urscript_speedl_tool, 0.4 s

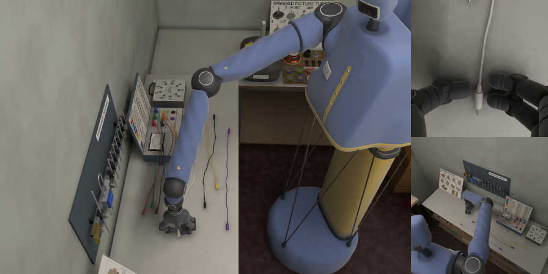R -148 1701 865, 0 100 0, 100 0 8, 22, tips 0 -23 158, 15 22 160, -15 21 160. Base. Camera 2503, -1 77 64, 100 2 0

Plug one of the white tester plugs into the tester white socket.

speedl(in_tool([0.000, 0.000, 0.004, 0.00, 0.00, 0.00]), a=5)
rq_move(239)
set_thumb([0.000, 0.009, 0.000])
set_index([0.000, -0.014, 0.001])
set_middle([0.000, -0.013, 0.002])
set_base([0.000, 0.000, 0.000])
